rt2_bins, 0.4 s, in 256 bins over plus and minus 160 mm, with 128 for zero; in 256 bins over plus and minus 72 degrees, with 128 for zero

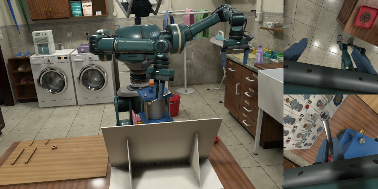R 563 -46 1104, 15 -18 -97, -77 -64 0, 12. L 396 406 1168, 0 0 -100, 0 -100 0, 110. Base. Camera 1523 -313 1463, -93 19 -33, 22 97 -6

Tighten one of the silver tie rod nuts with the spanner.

0 145 129 128 128 128 141 254 128 128 128 128 128 128 0 128 128 128
